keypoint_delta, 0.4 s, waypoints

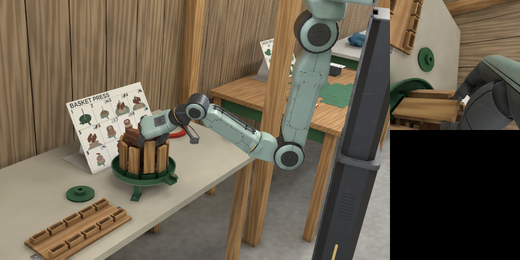R -107 712 1439, -18 77 61, -96 0 -28, 20, tips 20 29 148, 20 83 150, 8 54 76, -13 52 68. Base. Camera 930, 3 41 91, 100 -8 0

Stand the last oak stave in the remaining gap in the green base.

R500521501486500495516500504t501512497i502487497m500500500r500500500 B500500500
